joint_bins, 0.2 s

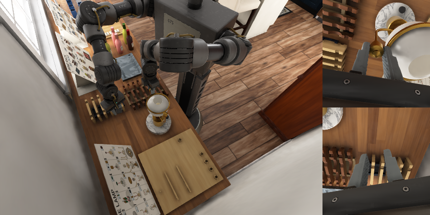R joints 108 0 -123 83 -59 21 85, 560 -51 273, 0 0 -100, 100 -3 0, 27. L joints 118 -7 -115 122 -53 9 -160, 348 -3 293, 0 0 -100, 28 96 0, 24. Torso joints 867. Base. Camera 720 412 1079, -36 -33 -87, -68 74 0

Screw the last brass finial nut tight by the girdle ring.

128 128 128 128 128 128 128 64 128 128 128 128 128 128 128 90 128 128 128 128
